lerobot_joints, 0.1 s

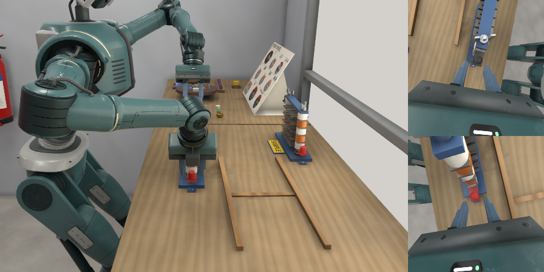R joints 73 88 -86 124 -72 62 -59, 332 -273 68, 2 50 -87, 100 -4 0, 36. L joints 118 41 -115 126 -66 45 -19, 344 37 161, -2 -50 -87, -100 4 0, 36. Torso joints 338. Base. Camera 299 -1194 490, 6 94 -34, 100 -6 1
{"right_j1.pos": 73.2, "right_j2.pos": 87.8, "right_j3.pos": -86.2, "right_j4.pos": 124.1, "right_j5.pos": -72.0, "right_j6.pos": 62.3, "right_j7.pos": -59.2, "right_grip.pos": 33, "left_j1.pos": 118.2, "left_j2.pos": 41.4, "left_j3.pos": -115.0, "left_j4.pos": 126.2, "left_j5.pos": -66.1, "left_j6.pos": 44.7, "left_j7.pos": -19.2, "left_grip.pos": 33, "t1.pos": 338.3, "forward.pos": 0.0, "left.pos": 0.0, "turn_left.pos": 0.0}

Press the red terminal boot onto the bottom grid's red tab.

{"right_j1.pos": 73.5, "right_j2.pos": 90.4, "right_j3.pos": -85.3, "right_j4.pos": 117.9, "right_j5.pos": -67.4, "right_j6.pos": 66.1, "right_j7.pos": -67.9, "right_grip.pos": 60, "left_j1.pos": 117.6, "left_j2.pos": 48.7, "left_j3.pos": -116.9, "left_j4.pos": 125.9, "left_j5.pos": -64.6, "left_j6.pos": 47.8, "left_j7.pos": -27.4, "left_grip.pos": 60, "t1.pos": 338.8, "forward.pos": -0.1, "left.pos": -0.1, "turn_left.pos": 0.0}
